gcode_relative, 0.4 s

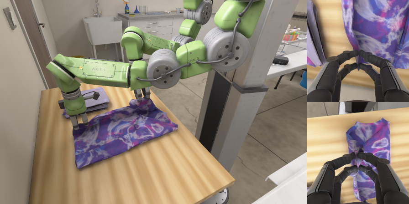R 298 -19 105, -11 11 -99, -16 98 13, 0, tips 18 -10 144, 18 6 142, -18 8 143, -18 -8 143. L 559 56 56, 4 -12 -99, -29 95 -13, 0, tips 19 8 144, 18 -6 143, -18 -7 143, -18 9 144. Base. Camera 365 610 518, -15 -81 -57, -98 18 1

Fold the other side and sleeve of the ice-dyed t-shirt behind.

T1 G91 G1 X-5.8 Y16.1 Z-8.1 A1.8 B0.1 C-5.7 S0.0
T2 G91 G1 X-2.3 Y9.6 Z-3.2 A-1.7 B-0.5 C-0.4 S0.0
